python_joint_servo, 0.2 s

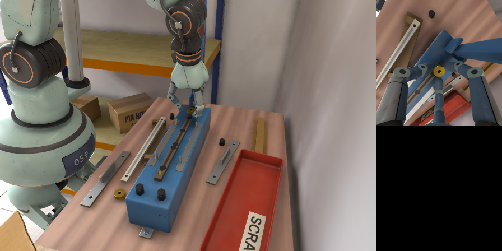R joints -9 7 119 14 44 -16, 372 106 108, -1 19 -98, 97 25 4, 34, tips 0 -25 146, 22 12 146, -22 13 146. Torso joints 208. Base. Camera 570 -490 453, -28 79 -54, 94 33 1
arm.servo_j([-0.150, 0.127, 2.070, 0.242, 0.763, -0.281])
arm.gripper.move(0.034)
arm.move_thumb(0.000, -0.025, 0.146)
arm.move_index(0.022, 0.012, 0.146)
arm.move_middle(-0.022, 0.013, 0.146)
torso.move(0.208)
base.move(0.000, 0.000, 0.000)

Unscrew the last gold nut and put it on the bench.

arm.servo_j([-0.151, 0.129, 2.068, 0.239, 0.768, -0.262])
arm.move_thumb(0.000, -0.025, 0.147)
arm.move_index(0.022, 0.013, 0.146)
